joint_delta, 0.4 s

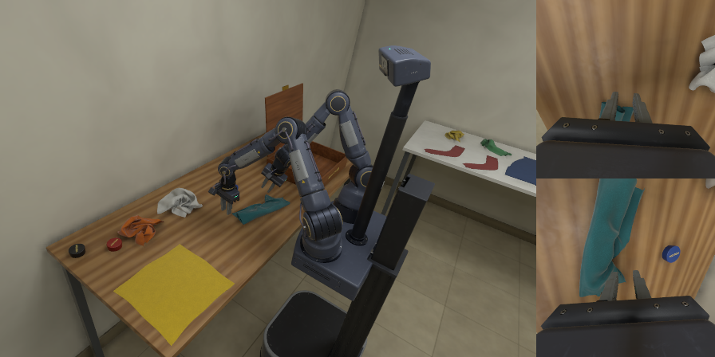R joints -33 41 -10 115 -58 23 -22, 456 -57 108, 35 0 -94, 93 14 35, 26. L joints -37 58 -53 94 31 47 -118, 507 179 86, 0 0 -100, 99 -13 0, 26. Torso joints 593. Base. Camera -204 1045 1006, 43 -72 -55, -82 -57 11

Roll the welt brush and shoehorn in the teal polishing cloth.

R732531670393640647129500 L465542529471504500493500 T501 B500500500
